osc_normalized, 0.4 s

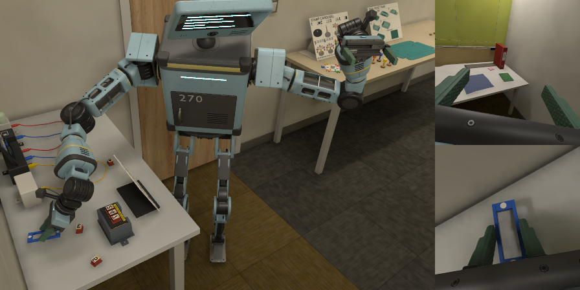R 630 -474 44, 23 -60 -77, -94 -34 -1, 35. L 393 499 612, 99 8 -7, 7 -100 -5, 110. Camera 1394 81 994, -81 -1 -58, -5 100 5

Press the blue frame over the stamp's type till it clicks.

[-0.032, 0.169, 0.194, -0.005, -0.001, 0.752, 1.00, 0.000, 0.000, 0.000, 0.000, 0.000, 0.000, -1.00]
